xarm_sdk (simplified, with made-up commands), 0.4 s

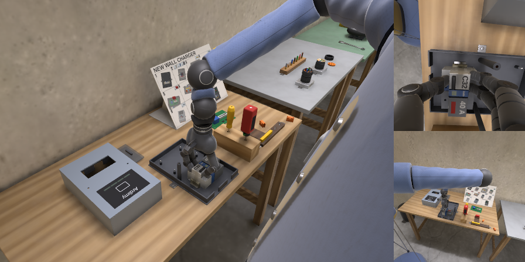R 559 -364 73, 2 1 -100, 100 -1 2, 37, tips 0 -30 175, 15 30 177, -15 30 177. Base. Camera 116 215 790, 50 -63 -60, -77 -64 2
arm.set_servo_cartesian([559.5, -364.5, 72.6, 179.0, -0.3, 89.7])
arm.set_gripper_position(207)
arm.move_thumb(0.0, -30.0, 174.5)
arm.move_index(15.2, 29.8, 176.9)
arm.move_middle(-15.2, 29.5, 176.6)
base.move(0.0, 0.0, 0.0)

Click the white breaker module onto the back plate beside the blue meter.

arm.set_servo_cartesian([559.0, -364.9, 66.7, 178.7, -0.5, 89.5])
arm.set_gripper_position(126)
arm.move_thumb(0.0, 2.8, 161.4)
arm.move_index(15.2, 4.6, 168.8)
arm.move_middle(-15.2, 3.6, 168.3)
base.move(0.1, 0.1, 0.0)
